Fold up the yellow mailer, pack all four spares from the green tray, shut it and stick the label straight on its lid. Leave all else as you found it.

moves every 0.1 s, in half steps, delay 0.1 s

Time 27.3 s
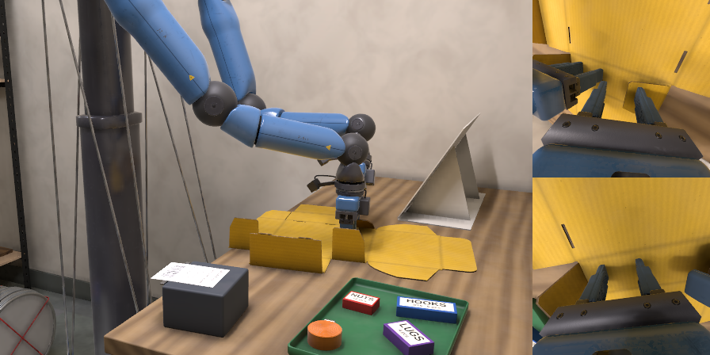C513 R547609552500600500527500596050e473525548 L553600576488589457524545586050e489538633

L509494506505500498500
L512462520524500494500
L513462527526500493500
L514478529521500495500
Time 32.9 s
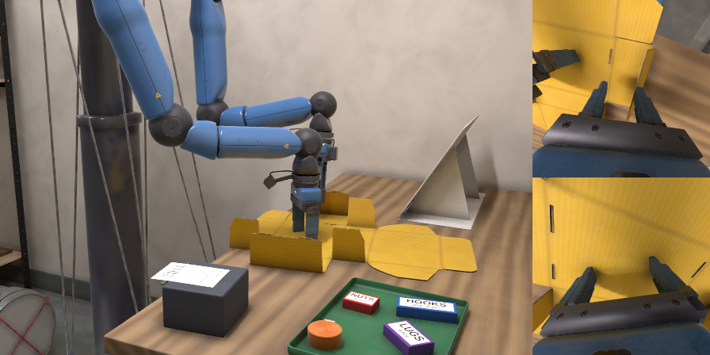C513 R524609571501600500476500597093e448537552 L534592610496599484527517595048e462542644

L501550475488502502500
L500538478490500503500
L498540482492500503500
L501538487495500502500
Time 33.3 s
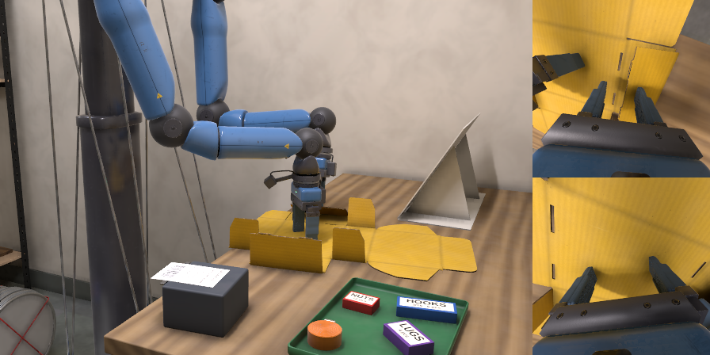C513 R524609571500600500476500597093e448538552 L533602605494597477526524594050e462542644

L507494505500500500500
L512450524507500498500
L518446546512500496500
L521458560514500497500
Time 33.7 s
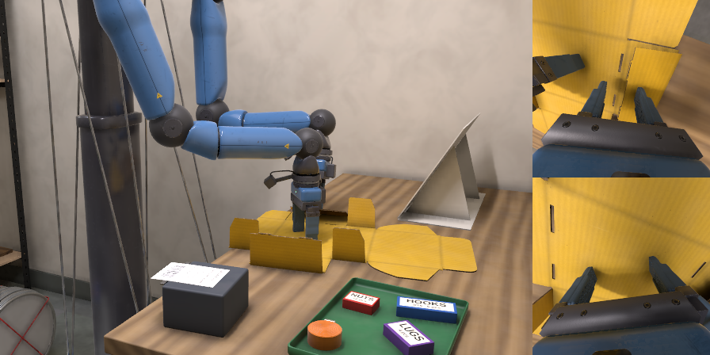C513 R524609571500600500476500597093e448538552 L534598608495598480527521594050e461542644

R500520500 L520462557512500498500
R500508500 L520460547509500499500
R500496500 L517460543507500498500
R496486499500498500460 L507462542507500498500
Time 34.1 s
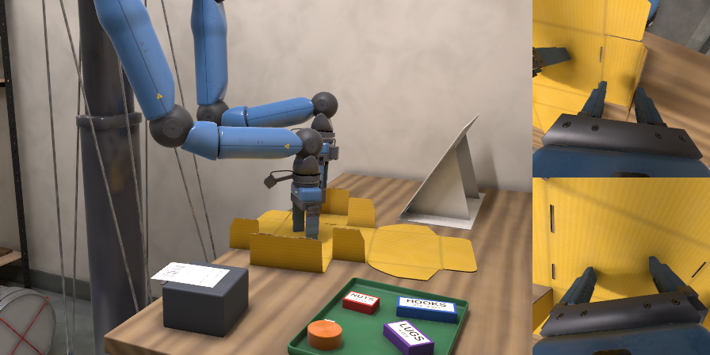C513 R524609571500600500476500597094e447538552 L537589620496599487527513595050e462543644

R471484497500486500460 L462480530
R442490494500474500460 L416500516503500499500
R432494493501468498500 L392510511503500499500
R430496492500466500500 L396514508503500499500
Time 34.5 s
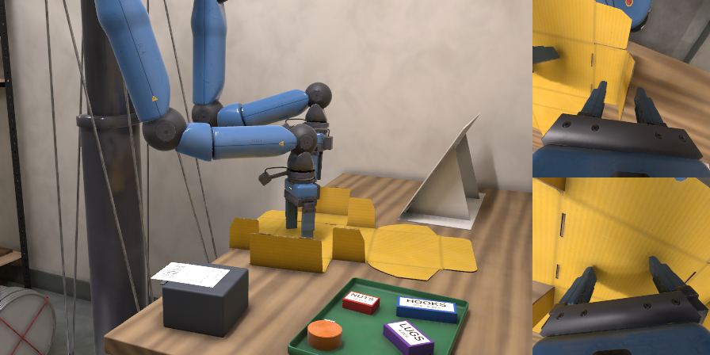C513 R516606570500600500463500593088e437541550 L527586625497599490527511596050e448541647

R432500493500466500469 L419532504503500499500
R436502492500466500500 L447554498502500501500
R438502493499468502500 L472576493
R443502492499470502500 L491584490
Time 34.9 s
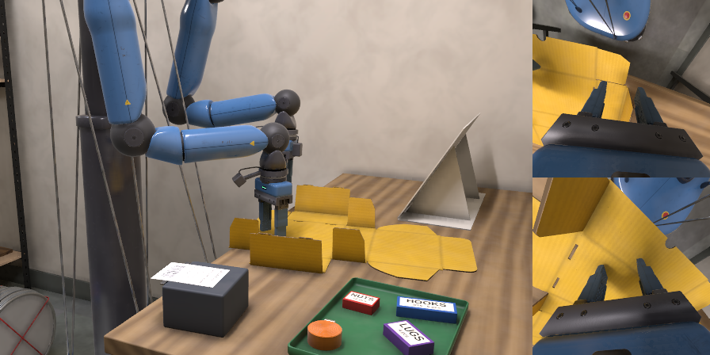C513 R501606568501600500440500580054e422542546 L510595626498600492527509596050e434538651

R461502495500480500500 L497558492
R484500498500492500500 L500524496
R496500499
L500500500
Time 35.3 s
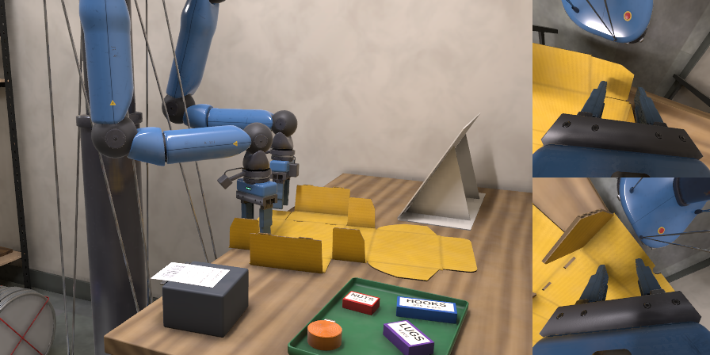C513 R494606567500600500430500572050e417542545 L510605624497600492527509596050e435538652

R500502500
hold
R500502500 L500502500
R500514500 L500510500
R500526500 L499516497
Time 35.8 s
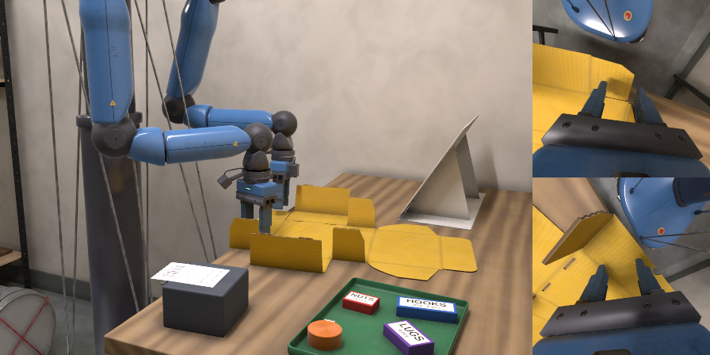C513 R494606567500600500430500572050e417542545 L510605625498600491527509596050e435538652

R500530500 L500520496
R501528498 L500518496
R501530498 L498512493
L501506487
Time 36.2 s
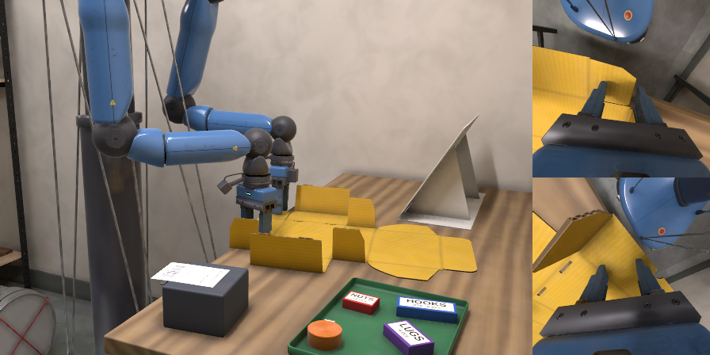C513 R494609567500600500430500572050e418542545 L509609624498600492527509596050e436538652

L498504482
L499504480
L500498485
L499490487
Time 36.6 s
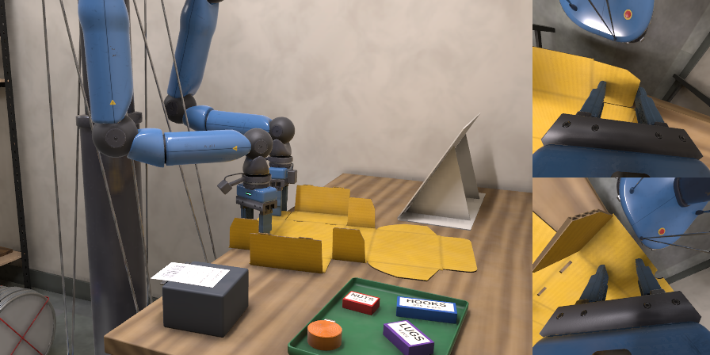C513 R494609567500600500430500572050e418542545 L509609622499600493527507596052e436538654

L499484487
L500482485
L500482485
L498482482
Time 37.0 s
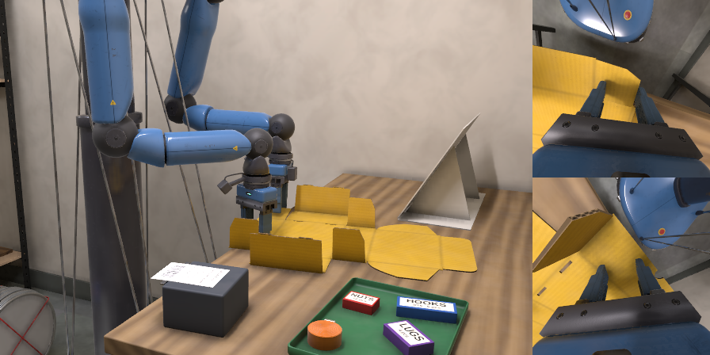C513 R494609567500600500430500572050e418542545 L509606622499600494527507596052e436538654

L499482480
L497480480
L496480477
L498480473
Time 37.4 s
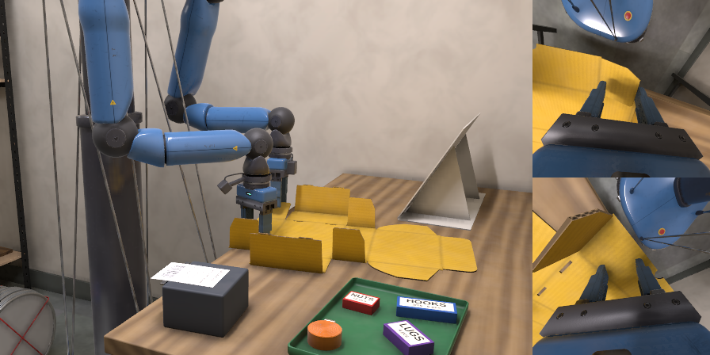C513 R494609567500600500430500572050e418542545 L508601620499600494527506596052e436538655

L495480468
L493480463
L491484458492500503500
L490488453490500505500
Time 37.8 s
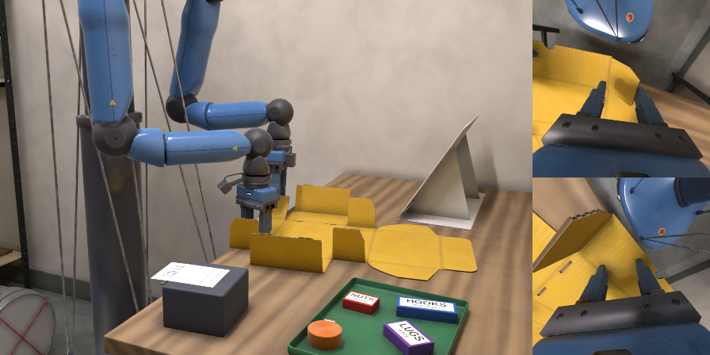C513 R494609567500600500430500572050e418542545 L507595617499600494527506596052e438538657

L490494449485500505500
L489500446483500506500
L489508446480502507500
L493500452478500506500
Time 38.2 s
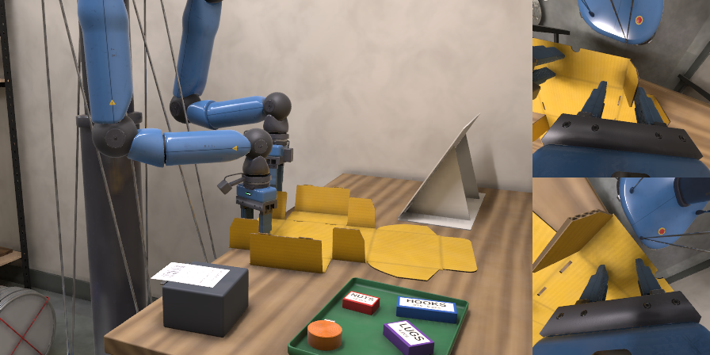C513 R494609567500600500430500572050e418543545 L504592606496599487527514595050e441539658

L492502456478500506500
L491510458478500506500
R501530498 L492520460478500506500
L496528466478500506500
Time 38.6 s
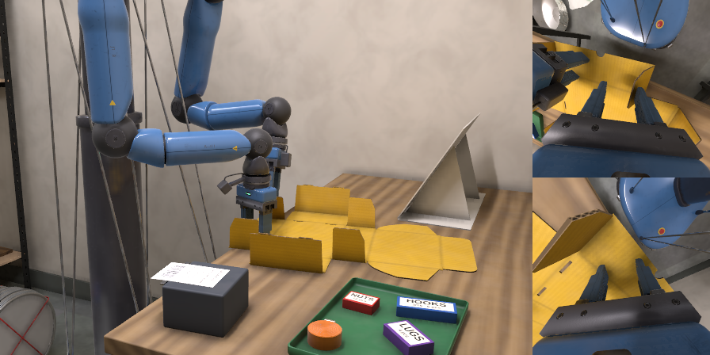C513 R494609567500600500430500572050e418542545 L501593597492595471526530592050e441539659

L498532473480500507500
L497534480481500505500
L500534485481500505500
L501526492487500506500
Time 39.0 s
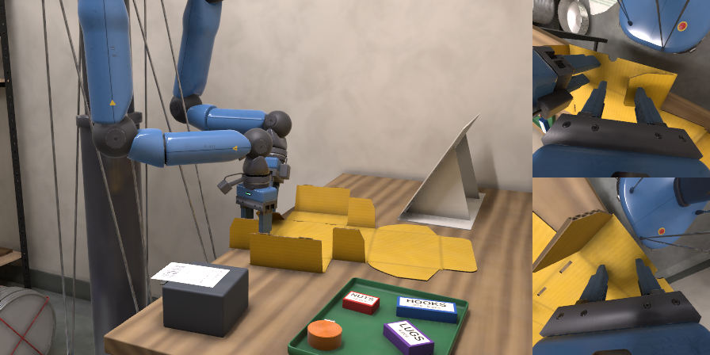C513 R494609567500600500430500572050e418542545 L500600591488589457524545586050e440538657

L506492507505500498500
L512458520524500492500
L512460529526500493500
L514478531521500495500
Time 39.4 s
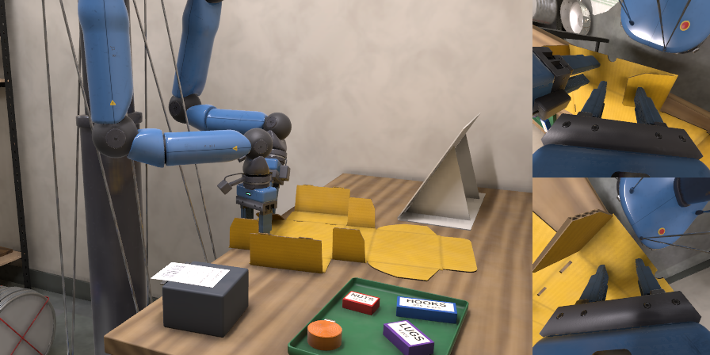C513 R494609567500600500430500572050e418542545 L501596594490593464526538589050e440538659

L513486533520500497500
L515484534519500497500
R501520498 L516476536517500496500
R501508498 L516466541517500496500
